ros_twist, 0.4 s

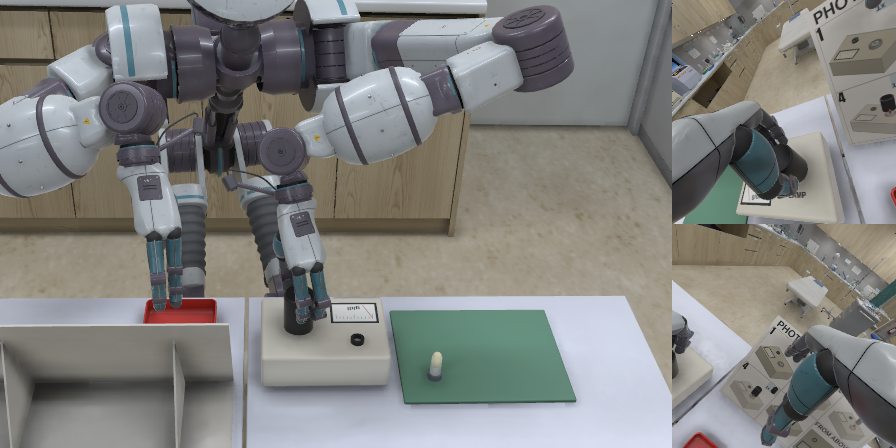R 610 -198 986, 0 0 -100, 100 0 0, 119, tips 21 -14 152, 30 130 154, 6 130 155. L 583 23 869, -1 1 -100, -98 -18 1, 58, tips 22 -19 153, 30 -97 155, 6 -97 154. Camera 1825 -279 1935, -78 23 -58, 25 97 5

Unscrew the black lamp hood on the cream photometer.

right_twist: {linear: {x: 0.000, y: 0.000, z: 0.000}, angular: {x: 0.00, y: 0.00, z: 0.00}}
right_gripper: {position: 0.119}
right_thumb: {thumb_x: 0.000, thumb_y: 0.000, thumb_z: 0.000}
right_index: {index_x: 0.000, index_y: 0.000, index_z: 0.000}
right_middle: {middle_x: 0.000, middle_y: 0.000, middle_z: 0.000}
left_twist: {linear: {x: -0.004, y: -0.003, z: 0.001}, angular: {x: 0.00, y: -0.01, z: -1.71}}
left_gripper: {position: 0.057}
left_thumb: {thumb_x: 0.000, thumb_y: 0.000, thumb_z: 0.000}
left_index: {index_x: 0.000, index_y: 0.000, index_z: 0.000}
left_middle: {middle_x: 0.000, middle_y: 0.000, middle_z: 0.000}
